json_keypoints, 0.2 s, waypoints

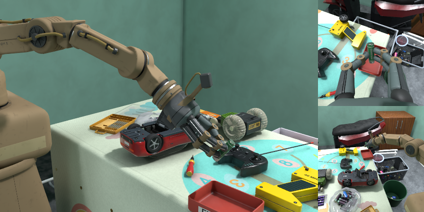R 292 -568 128, 27 -74 -61, -91 -40 8, 7, tips 0 -10 122, 10 11 123, -10 11 123. Camera -206 -948 409, 64 70 -31, 74 -67 0
{"arm": {"points": [259.5, -479.1, 201.5, 304.5, -562.5, 126.8, 280.0, -573.3, 128.9], "thumb": [0.0, -10.1, 121.8], "index": [9.7, 11.1, 122.9], "middle": [-9.7, 11.3, 122.7]}}

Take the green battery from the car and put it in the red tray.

{"arm": {"points": [259.0, -479.4, 180.4, 300.8, -564.3, 105.9, 282.5, -572.3, 107.5], "thumb": [0.0, 5.7, 114.1], "index": [9.7, -2.9, 116.9], "middle": [-9.7, -1.6, 117.4]}}
